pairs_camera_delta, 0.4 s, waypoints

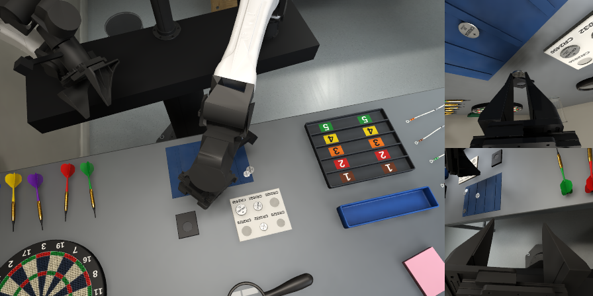R -290 -92 611, 49 79 36, -84 32 44, 75. L -26 100 608, -29 74 61, 80 54 -27, 19. Camera 631, 0 -41 -91

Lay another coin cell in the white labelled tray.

L: position x=+82 y=+21 z=-30 rotation rx=-11.8 ry=-11.8 rz=-14.1 grip=-1
